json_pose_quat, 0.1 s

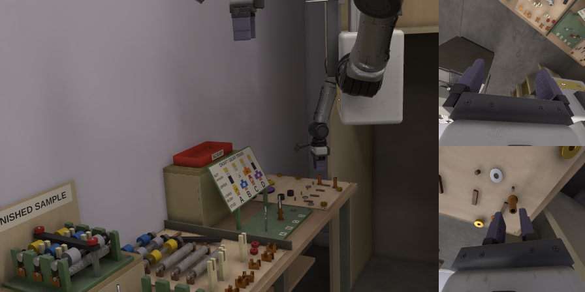R 152 -592 86, 1 0 -100, 26 -96 0, 28. L 327 461 729, 0 0 -100, 0 -100 0, 94. Base. Camera 173 1678 756, 18 -95 -23, -98 -17 -7
{"right": {"position": [0.152, -0.592, 0.086], "rotation": [0.000, -0.991, -0.133, -0.003], "gripper": 0.028}, "left": {"position": [0.327, 0.461, 0.729], "rotation": [0.001, 1.000, 0.000, 0.000], "gripper": 0.094}, "base": [0.000, 0.000, 0.000]}

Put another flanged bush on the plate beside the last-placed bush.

{"right": {"position": [0.151, -0.594, 0.079], "rotation": [0.001, -0.991, -0.133, 0.002]}}
